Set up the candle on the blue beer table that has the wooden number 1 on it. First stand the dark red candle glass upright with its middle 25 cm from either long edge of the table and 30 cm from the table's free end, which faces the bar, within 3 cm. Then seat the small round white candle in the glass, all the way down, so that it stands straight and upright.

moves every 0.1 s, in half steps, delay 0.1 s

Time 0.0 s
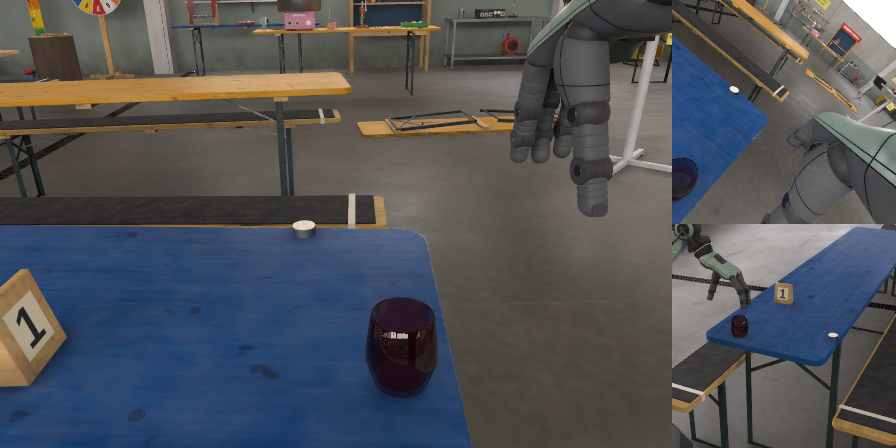C525 R548536352500600500499500600115t519487648i527625649m505626650r484626645e573534259

hold
Rm500498500
Ri497500500m500477498r500488501
Ri495500500m501448482r500451492
Ri493500499m502436455r502430465
Rm502453450r503440438
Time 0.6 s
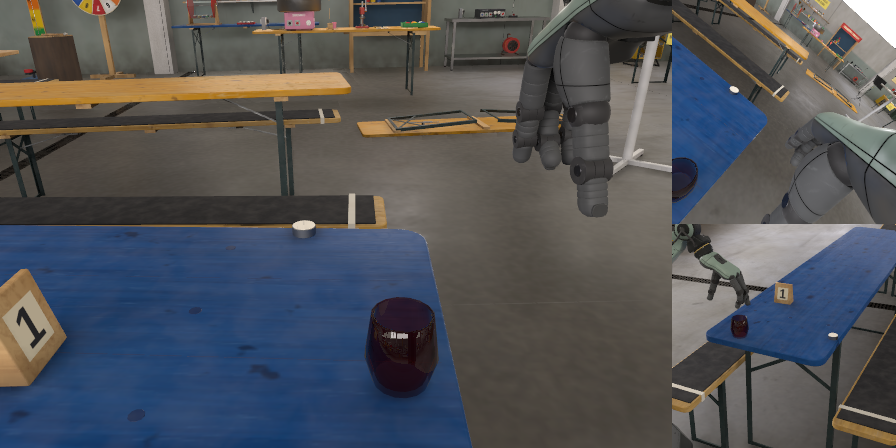C525 R548536352500600500499500600099t519487648i524624649m506586640r483592643e573534259

Rm502480464r504472445
hold
Rm500498492r500500491
Rm500500494
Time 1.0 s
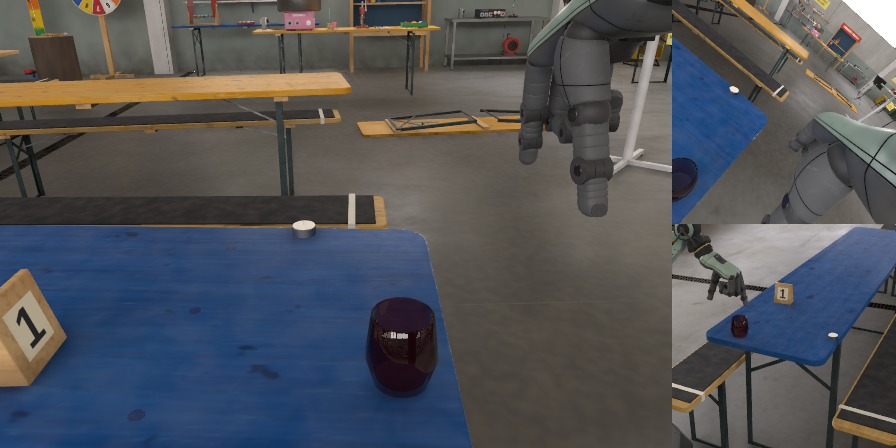C525 R548536352500600500499500600081t520487647i520621650m508553595r487548581e573534259

R500504500m500500496
R500516500e500516500
R500530500e499534503
R500542500e500542500
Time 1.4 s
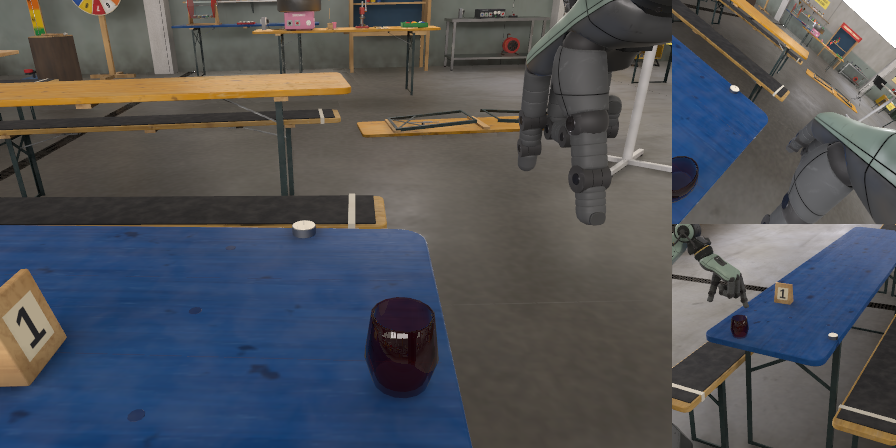C525 R548539352500600500499500600081t520487647i520621650m508553590r487548580e573535259

R500550500e502542492
R500550500e502540492
R500542500e501540497
R500538500e500540500
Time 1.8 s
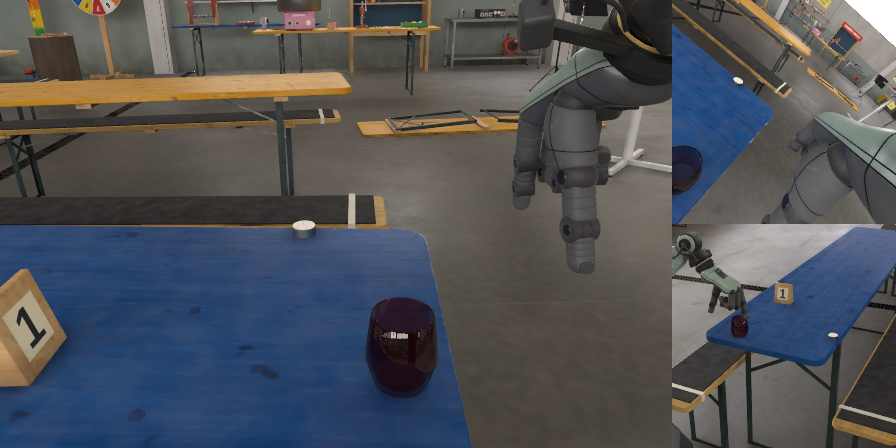C525 R548549352500600500499500600081t520487647i520621650m508553590r487548580e573544258

R500538500e500540500
R500538500e500540500
R500538500e500540500
R500538500e500540500
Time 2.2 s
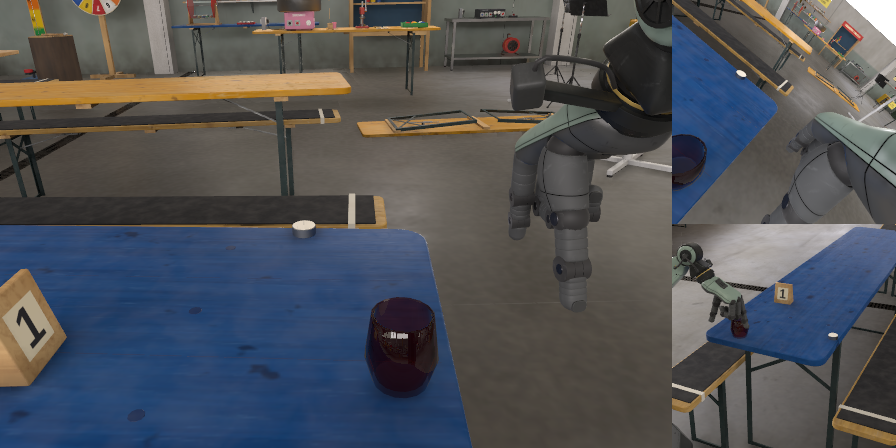C525 R548558352500600500499500600081t520487647i520621650m508553590r487548580e573553258

R500532500e499540505
R500518500e497530511
hold
hold
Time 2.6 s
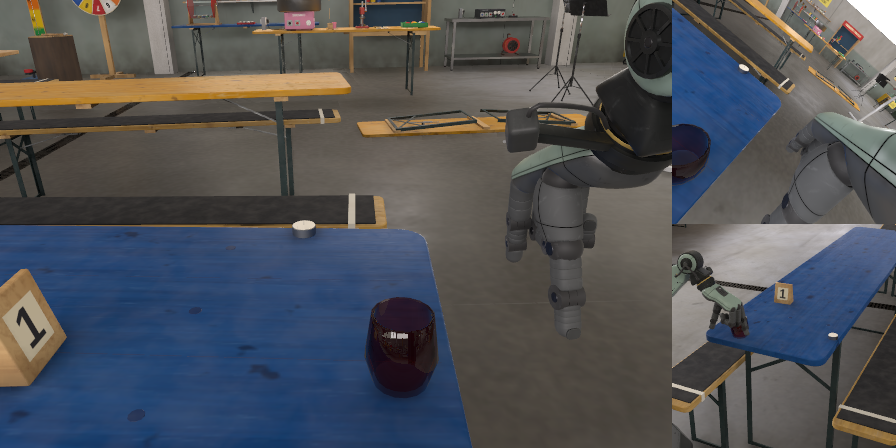C525 R548564352500600500499500600081t520487647i520621650m508553590r487548580e573561259

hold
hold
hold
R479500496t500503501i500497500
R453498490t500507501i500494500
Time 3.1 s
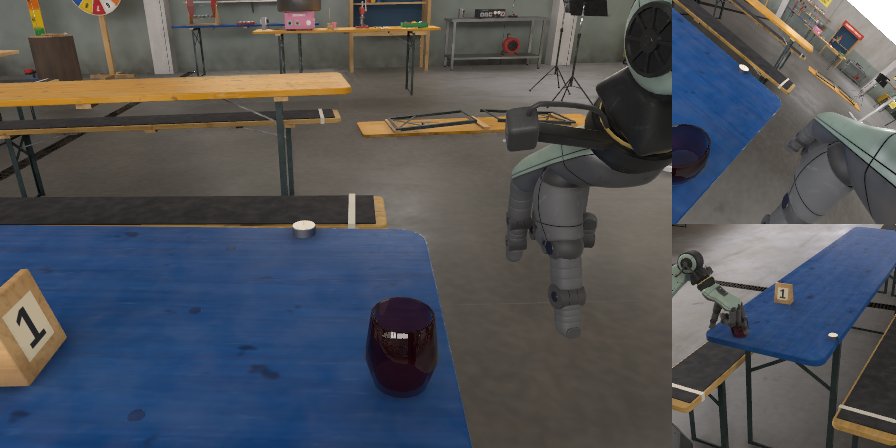C525 R548564352500600500499500600081t520487647i520621650m508553590r487548580e573561259

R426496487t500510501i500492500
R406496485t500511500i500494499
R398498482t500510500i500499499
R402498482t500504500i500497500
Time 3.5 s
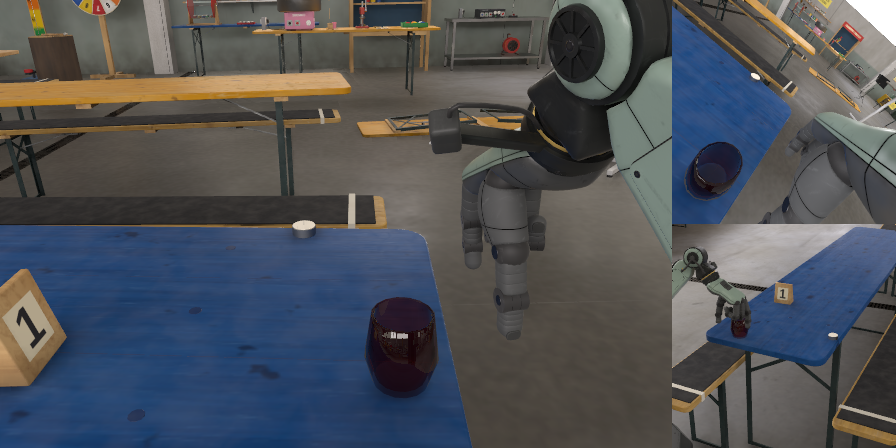C525 R533563349500600500499500600065t520497649i520611650m508553590r487548580e569561262

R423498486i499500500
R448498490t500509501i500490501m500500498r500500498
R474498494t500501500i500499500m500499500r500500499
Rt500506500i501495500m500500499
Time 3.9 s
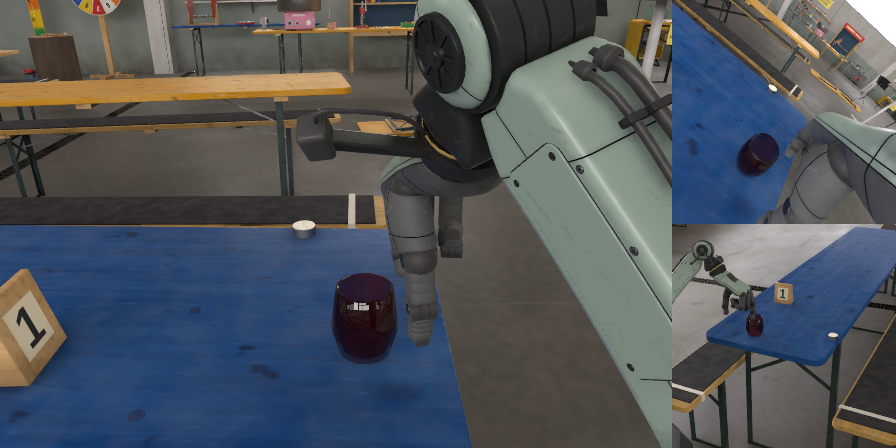C525 R515562346501600500499500600058t520503649i519608650m508553589r487548580e563560266

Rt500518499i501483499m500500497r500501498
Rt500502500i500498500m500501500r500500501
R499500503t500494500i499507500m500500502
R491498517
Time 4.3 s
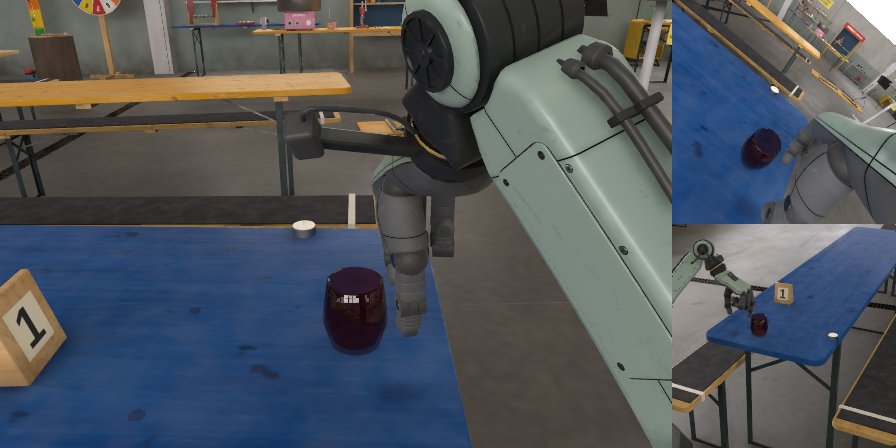C525 R514562346500600500499500600038t520517649i520595650m508553587r487549578e563560266

R481498531i500506499
R469496547
R463494556
R468494548
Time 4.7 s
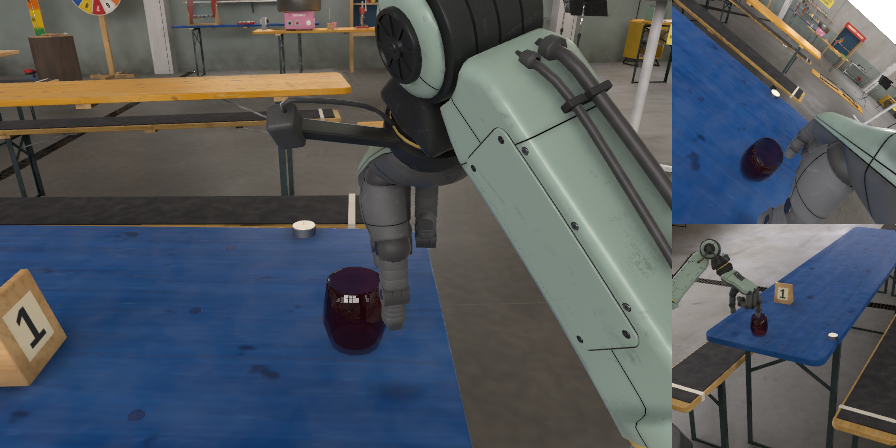C525 R510562352500600500499500600056t520505649i520607650m508552590r487548580e558558271

R479496535
R489498518
hold
hold
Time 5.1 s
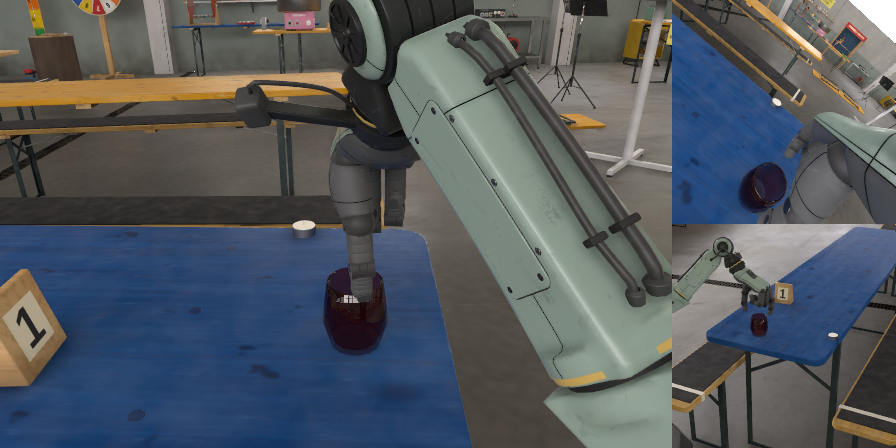C525 R505561360500600500499500600056t520505649i520608650m508552590r487548580e553556278

hold
R500514500
R503528501i500497500
R503540501t500503499i500494500
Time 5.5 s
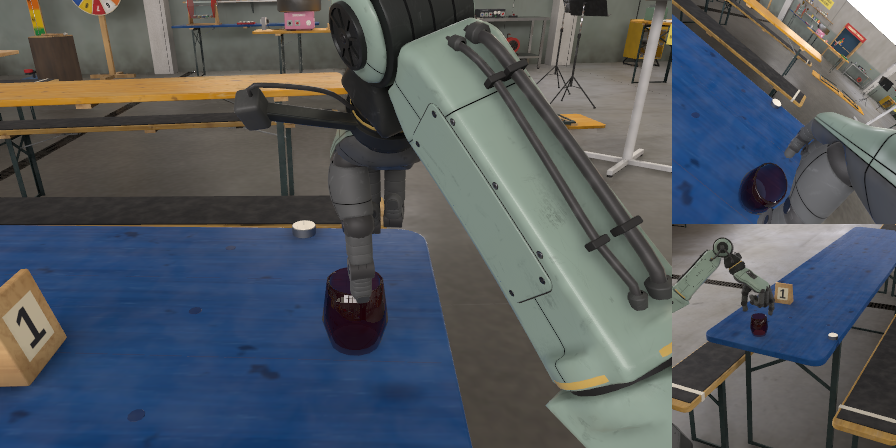C525 R505562360500600500499500600056t520505649i520608650m508552590r487548580e554556277

R500544500
R502540499t500504500
R500528500i500497500
R500514500t500503500i500499500
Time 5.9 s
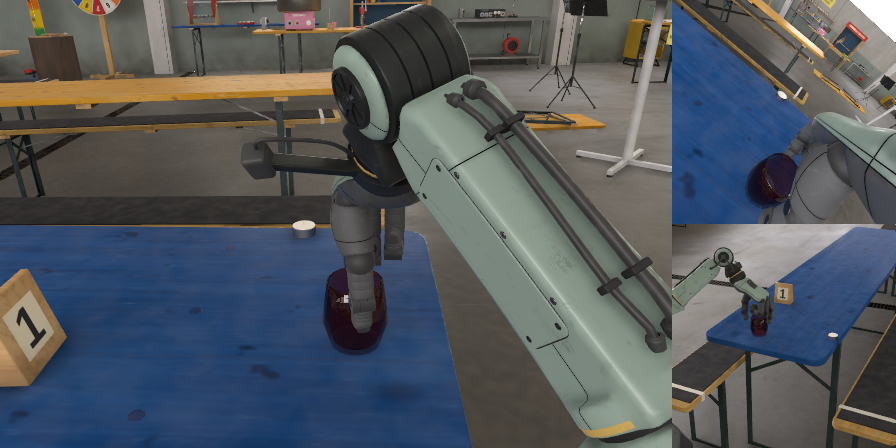C525 R505571360500600500499500600050t520508648i520602650m508552590r487548580e557558273

hold
Ri500501500
Rt500501500i500497500
Rt500505500i500494500
Rt500506500
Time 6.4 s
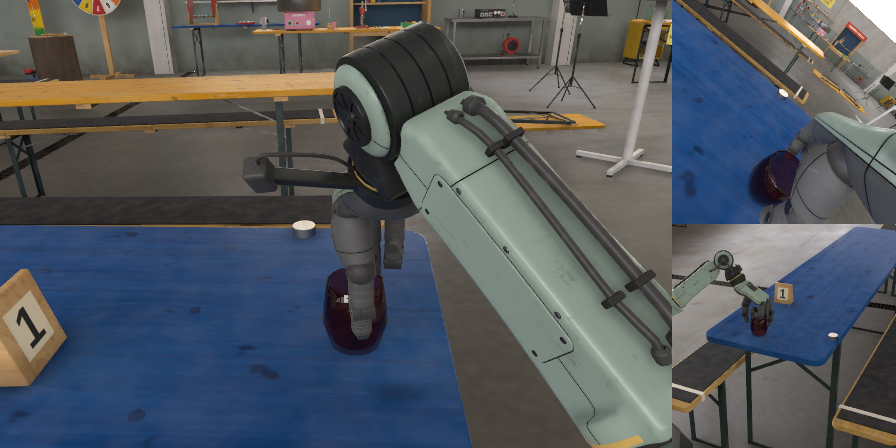C525 R505573360500600500499500600047t520511648i520601650m508552590r487548580e558558272

Ri500501500
Rt499500500i500499500
Rt500506500i500492500m500500498r500500499
Rt500513499i501485499m500499496r500500496
Rt501519498i502482498
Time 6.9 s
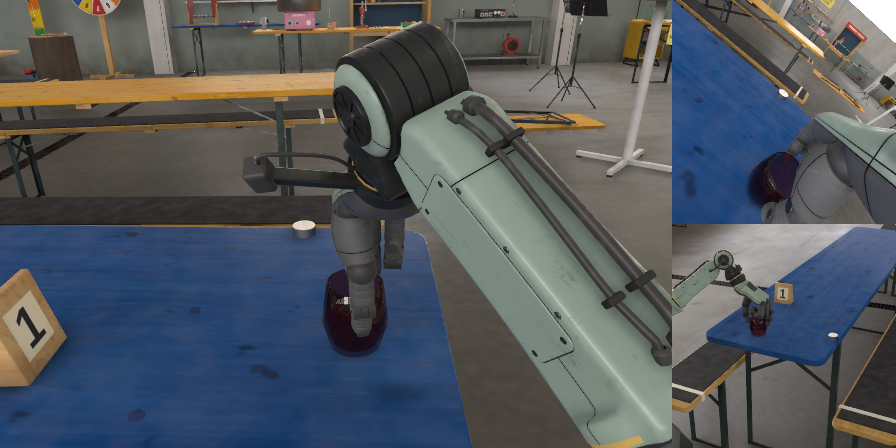C525 R505573360500600500499500600040t520515649i520597650m508552590r487548580e558558272

Rm500500496r500500496
R500494500t501519498i502481498m500500496r500500497
R500486500m500500496r500500497
R500480500m500500496r500500497
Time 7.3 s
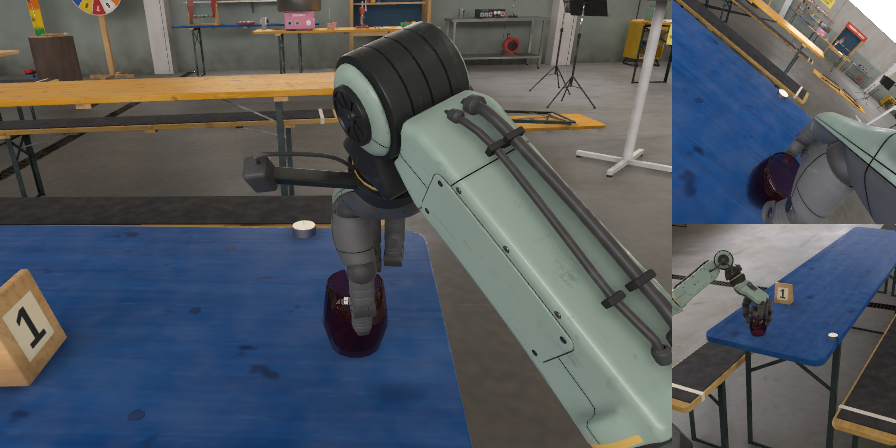C525 R505572360500600500499500600038t519517649i520595650m508552584r487548575e558558273

R500482500m500500496r500501497
R500488500
Ri502482497m500500497r500501497
hold
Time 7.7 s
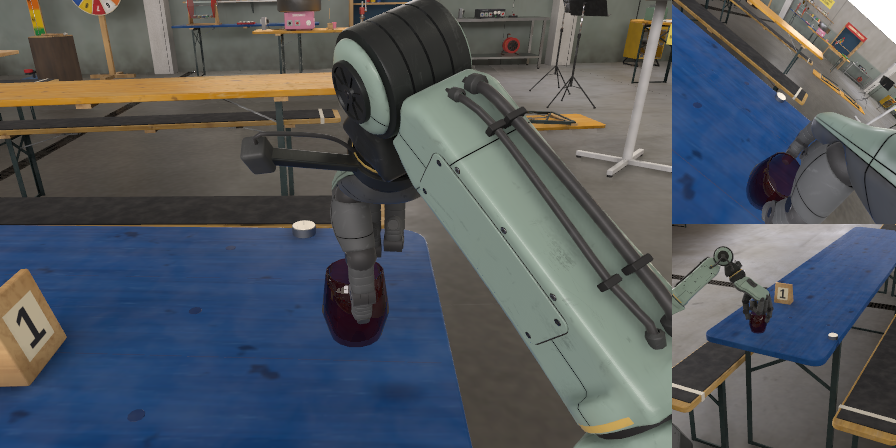C525 R505569360500600500499500600038t519516649i520595650m508552579r487549571e557557274

Rm500501498r500501497
R498500501
R482498505t502520497m500502499r499502499
R463498512
